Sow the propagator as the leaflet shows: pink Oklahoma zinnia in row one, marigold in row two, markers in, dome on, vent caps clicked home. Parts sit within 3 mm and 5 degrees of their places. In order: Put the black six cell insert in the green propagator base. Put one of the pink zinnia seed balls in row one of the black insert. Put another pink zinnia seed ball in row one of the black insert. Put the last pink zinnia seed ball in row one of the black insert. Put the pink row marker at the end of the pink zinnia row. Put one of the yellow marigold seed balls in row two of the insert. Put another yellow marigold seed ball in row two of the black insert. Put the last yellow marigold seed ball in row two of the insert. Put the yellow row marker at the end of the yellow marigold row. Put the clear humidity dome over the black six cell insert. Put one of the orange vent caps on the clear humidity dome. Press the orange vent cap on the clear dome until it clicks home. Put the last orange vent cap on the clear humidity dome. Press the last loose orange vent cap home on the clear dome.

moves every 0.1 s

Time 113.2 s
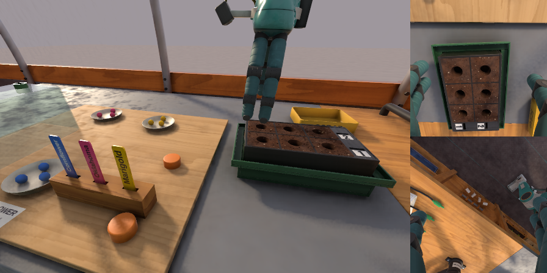C528 R628496202500600500411500454126t500425646i512574647m488574647e608463134 L519521328496600500532501595122t500571646i512431647m488431647e451455316 E518529

L454491521500508500500i500500499
L454490522499507500500
L455489523499507500500
L453488525500508500500i500499500
L453488525500508500500m500500499e461491492
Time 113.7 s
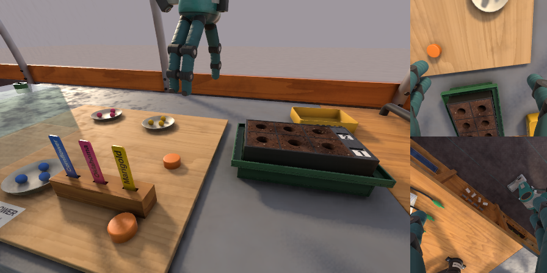C528 R628496202500600500411500454126t500425646i512574647m488574647e608463134 L494516340497600500546501589122t500571646i512431646m488431647e428452316 E518529

L453489524500507499500
L453491524500507499500
L452494523500507500500
L451493524500507500500
L450493524500508500500
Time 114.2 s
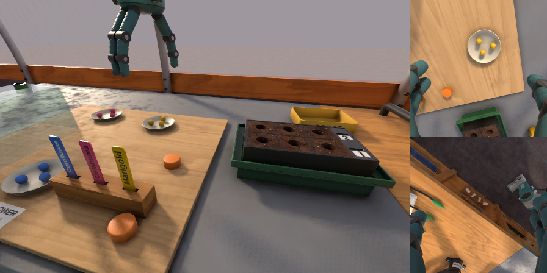C528 R628496202500600500411500454126t500425646i512574647m488574647e608463134 L468511353498600500558501582122t500571646i512431647m488431646e410450310 E518529

L451492522500508500500
L453492520500507500500
L456495521500507499500
L460498522500507499500
L464501520500506500500e493500496
